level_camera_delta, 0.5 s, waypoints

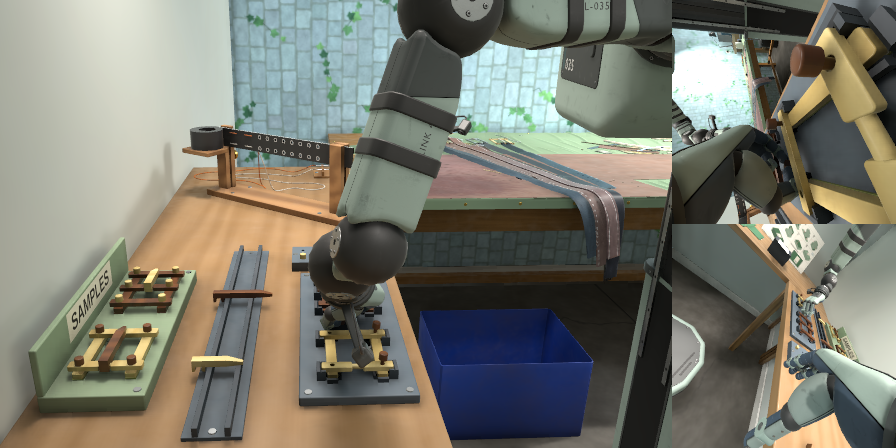R 144 331 1063, 1 100 0, -38 1 -92, 81, tips 13 -10 103, 18 89 104, 3 90 105, -11 90 102. L 5 386 699, -45 76 46, -72 -1 -70, 1, tips 14 -29 90, 15 -48 91, 5 -37 61, -8 -34 55. Base. Camera 399, 0 34 94, 100 -1 0

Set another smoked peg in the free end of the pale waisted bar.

R500500500 L500476498500500500499t500498500i501503499m500500496r500500496 B500500500
